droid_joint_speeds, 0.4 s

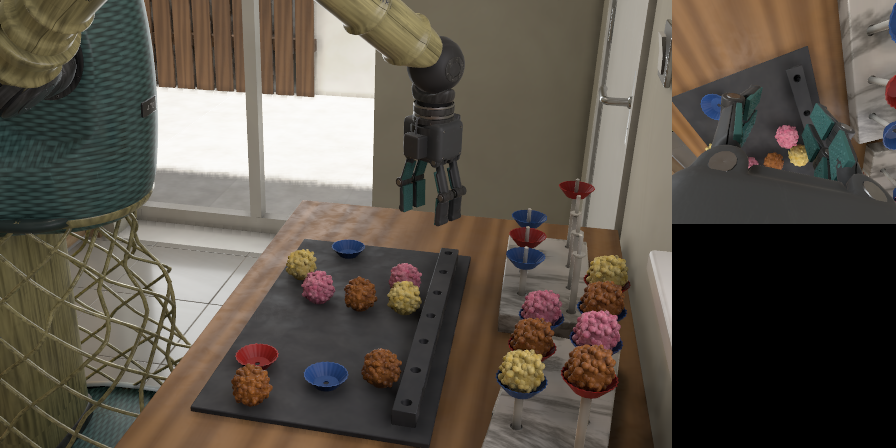R joints 130 26 35 104 -56 -54 -3, 742 -149 121, 1 1 -100, 79 -61 0, 65. Torso joints 603. Base. Camera 841 -1386 627, -18 90 -40, 98 20 0

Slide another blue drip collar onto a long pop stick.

[0.16, -0.03, -0.14, 0.56, -0.21, 0.32, 0.44, 0.42, 0.002, 0.000, 0.000, 0.000]
